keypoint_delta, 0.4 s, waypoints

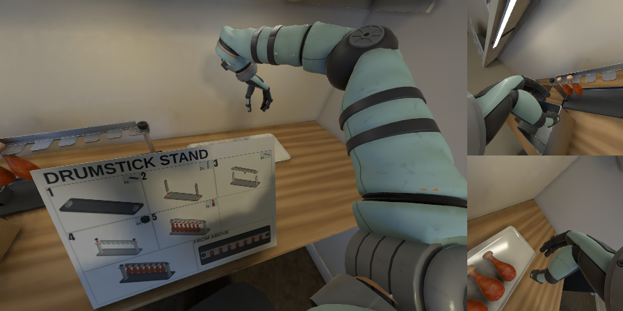R 98 253 507, 4 99 -14, 95 0 30, 38, tips 12 14 104, 20 64 105, 5 65 105. L -420 165 136, -14 97 21, 92 20 -33, 36, tips 13 -15 104, 20 -64 105, 5 -64 105. Base. Head -27 36. Camera 1347, 5 69 72, 100 -7 0

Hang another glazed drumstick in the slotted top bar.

R499499498504500502496499499t500500500i500500500m500500499 L499500498504500499496499502t501500500i500500500m500500500 B501488497
